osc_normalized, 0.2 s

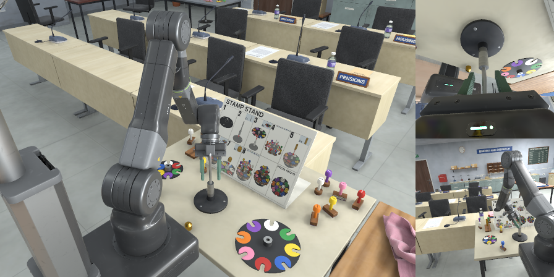R 387 43 117, -42 -42 -81, 71 -71 0, 46. Base. Camera -223 -562 850, 59 59 -55, 70 -71 -2

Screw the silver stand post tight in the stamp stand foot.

[-0.001, 0.004, -0.124, -0.037, 0.027, 0.554, 0.16, 0.000, 0.000, 0.000]
